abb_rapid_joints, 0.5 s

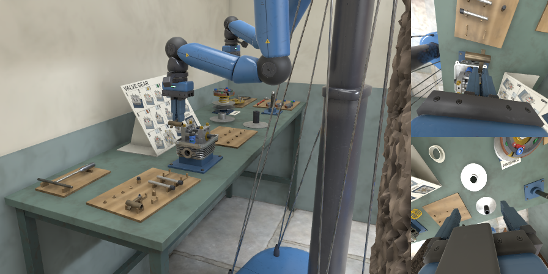R joints 20 28 81 0 -108 -20, 562 -393 265, 0 0 -100, 0 -100 0, 94. L joints 10 -14 118 -1 -105 -91, 341 264 189, 0 1 -100, 99 16 0, 9. Torso joints 845. Base. Camera -435 1143 484, 58 -76 -30, -80 -60 0
T_ROB_R: MoveAbsJ [20.2,27.6,80.5,0.0,-108.1,-20.2], vmax, fine, tool0;
T_ROB_R: g_MoveTo 94.0;
T_ROB_L: MoveAbsJ [10.0,-14.0,118.5,-0.6,-104.5,-90.7], vmax, fine, tool0;
T_ROB_L: g_MoveTo 8.9;
Set_torso [845.0];
Set_base [0.0,0.0,0.0];

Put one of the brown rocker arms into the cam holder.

T_ROB_R: MoveAbsJ [20.3,27.5,80.6,0.0,-108.1,-20.3], vmax, fine, tool0;
T_ROB_L: MoveAbsJ [-14.8,-10.8,115.2,-0.1,-104.6,-64.0], vmax, fine, tool0;
T_ROB_L: g_MoveTo 0.2;
Set_base [0.1,-0.2,0.0];
